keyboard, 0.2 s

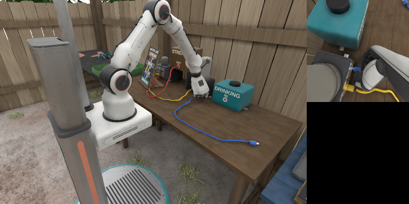R 341 544 1132, 4 75 65, 44 58 -69, 2, tips 23 49 154, 26 82 156, 9 64 89, -14 61 79, -32 60 72. Base. Camera 579, 0 48 88, 100 1 0

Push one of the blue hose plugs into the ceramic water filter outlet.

> d2 r1 w3 e2 x2
